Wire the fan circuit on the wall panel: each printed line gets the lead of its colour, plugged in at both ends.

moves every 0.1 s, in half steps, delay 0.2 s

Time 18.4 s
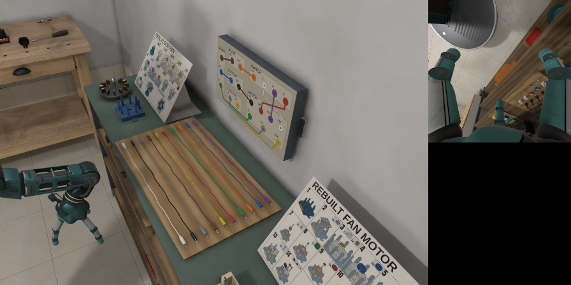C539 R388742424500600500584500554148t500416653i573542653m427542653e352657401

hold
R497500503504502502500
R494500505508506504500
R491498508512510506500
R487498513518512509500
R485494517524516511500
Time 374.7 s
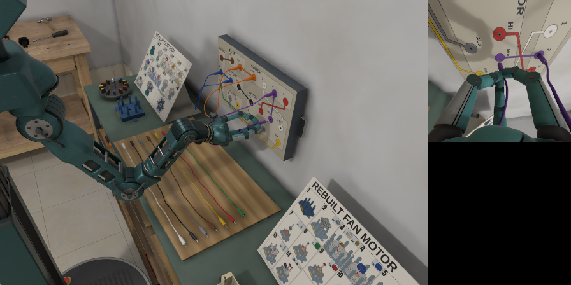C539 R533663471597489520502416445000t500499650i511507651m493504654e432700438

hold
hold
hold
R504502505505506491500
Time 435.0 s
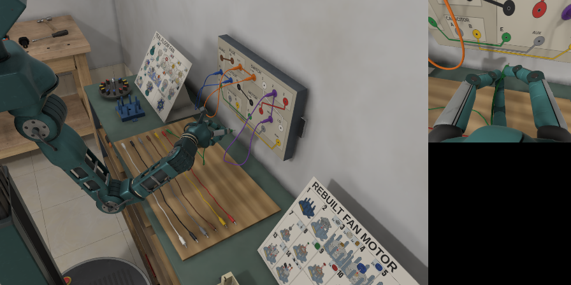C539 R509681488571529564548547426004t500495652i516509652m493504654e420707431

R532492523510488497500
R517496512
R505498503502498499500
hold
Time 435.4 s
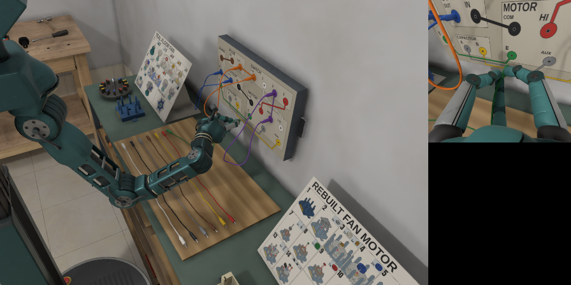C539 R516677495563519575559552438004t500495652i516509652m493504654e430702433

hold
hold
R500502500
hold
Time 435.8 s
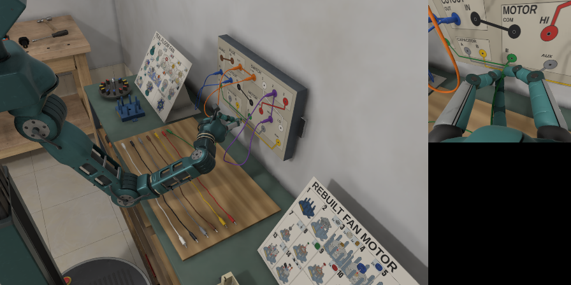C539 R517677495562518576560552439004t500495652i516509652m493504654e431701433

hold
R511496504498498504500
R522492511497498505500
R523494512
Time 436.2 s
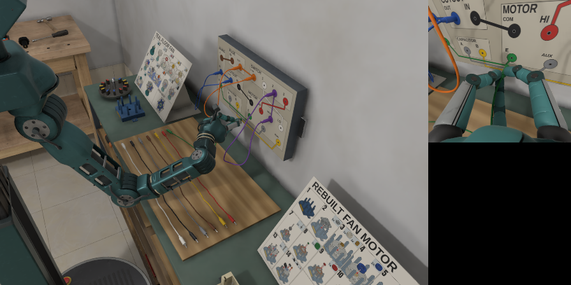C539 R517677495562518576559552439004t500495652i516509652m493504654e431701433

R518500509
R511502507
R508502507
R508502507
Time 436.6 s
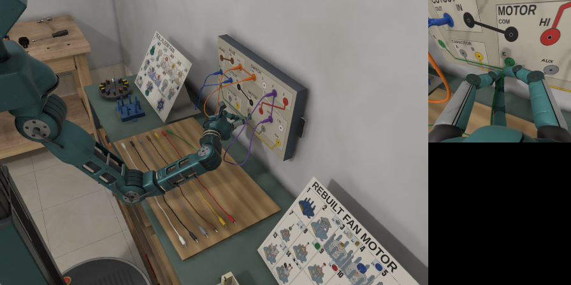C539 R521677497561521576559553439004t500495652i516509652m493504654e435699434

R509500505
hold
R505500503
hold
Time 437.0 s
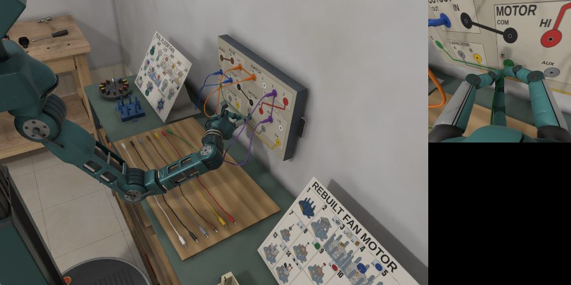C539 R523677498561521576559553439004t500495652i516509652m493504654e437698435

hold
hold
R507502505t500518489i480488488m525485481
R510502510t500526482i470483478m535480469
R513502513t500526481i470483477m535480467
